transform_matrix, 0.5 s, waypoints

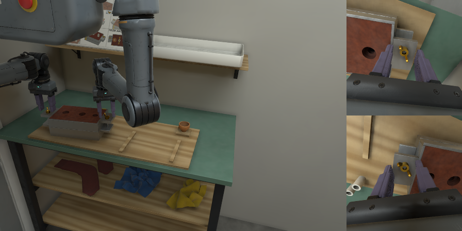R 283 -17 122, 1 0 -100, -49 87 -1, 44. L 245 250 122, -1 0 -100, -11 99 0, 44. Base. Camera -598 -504 651, 86 19 -47, 24 -97 5
right matrix: -0.872 -0.489 0.009 0.283 -0.489 0.872 -0.002 -0.017 -0.007 -0.006 -1.000 0.122; gripper: 0.044
left matrix: -0.994 -0.112 -0.005 0.245 -0.112 0.994 -0.002 0.250 0.006 -0.001 -1.000 0.122; gripper: 0.044
base: 0.000 0.000 0.000

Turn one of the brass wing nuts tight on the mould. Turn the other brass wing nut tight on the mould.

right matrix: -0.872 -0.489 0.007 0.283 -0.489 0.872 -0.003 -0.016 -0.005 -0.006 -1.000 0.122; gripper: 0.000
left matrix: -0.994 -0.112 -0.006 0.246 -0.112 0.994 -0.002 0.250 0.006 -0.002 -1.000 0.122; gripper: 0.000
